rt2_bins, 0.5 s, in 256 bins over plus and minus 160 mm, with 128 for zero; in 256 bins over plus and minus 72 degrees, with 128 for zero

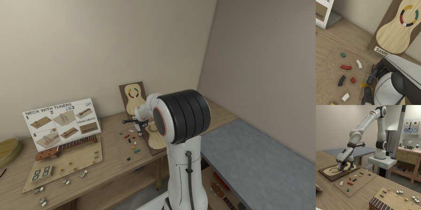R 593 6 51, -16 7 -98, 97 -17 -17, 0, tips 24 51 155, 26 80 157, 9 64 89, -15 61 79, -31 60 72. Base. Camera 21 119 726, 74 -35 -58, -43 -90 0

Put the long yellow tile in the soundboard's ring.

0 141 108 128 132 122 154 255 128 128 128 128 128 128 128 128 128 128 128 128 128 128 128 128 128 128
